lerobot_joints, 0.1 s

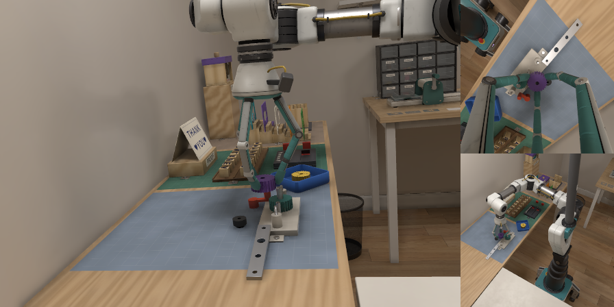R joints 100 11 -86 94 -89 92 -108, 462 121 89, 4 3 -100, 98 21 4, 37, tips 0 -25 199, 21 12 199, -22 13 199. Torso joints 249. Camera 339 811 311, 24 -94 -23, -97 -22 -12
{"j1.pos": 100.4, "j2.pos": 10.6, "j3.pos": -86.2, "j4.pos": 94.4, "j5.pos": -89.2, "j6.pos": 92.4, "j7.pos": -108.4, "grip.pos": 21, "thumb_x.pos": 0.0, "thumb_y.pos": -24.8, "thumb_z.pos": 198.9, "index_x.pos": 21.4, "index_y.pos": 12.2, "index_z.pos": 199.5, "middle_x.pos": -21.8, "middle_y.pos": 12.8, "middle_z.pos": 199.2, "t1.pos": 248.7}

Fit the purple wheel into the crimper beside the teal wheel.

{"j1.pos": 99.3, "j2.pos": 11.9, "j3.pos": -87.2, "j4.pos": 98.5, "j5.pos": -89.6, "j6.pos": 91.6, "j7.pos": -105.7, "grip.pos": 13, "thumb_x.pos": 0.0, "thumb_y.pos": -15.0, "thumb_z.pos": 196.5, "index_x.pos": 8.0, "index_y.pos": 4.7, "index_z.pos": 195.7, "middle_x.pos": -8.6, "middle_y.pos": 4.9, "middle_z.pos": 195.4, "t1.pos": 248.8}
